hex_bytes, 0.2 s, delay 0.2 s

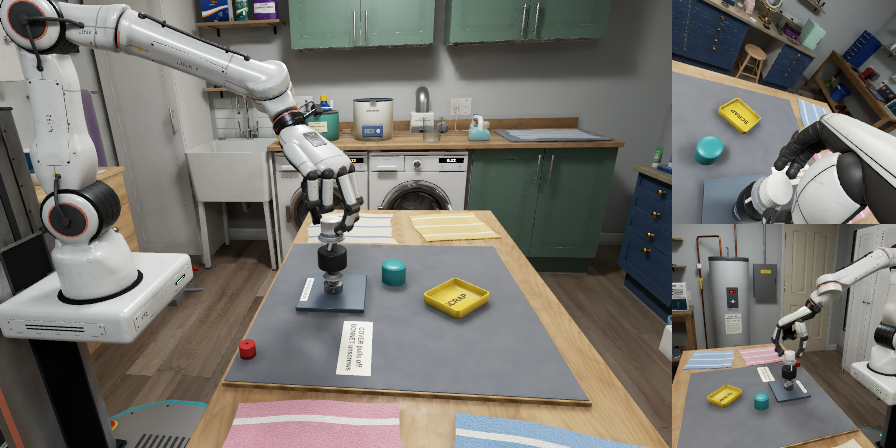R -21 285 781, 0 100 2, 73 1 -69, 53, tips 21 30 177, 34 104 178, 8 104 178, -14 57 94, -30 55 85. Camera 1331, -1 35 94, 100 3 0

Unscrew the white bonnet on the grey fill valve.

80080080080F7FAC749D1800800800800800800800800800800800800800800800
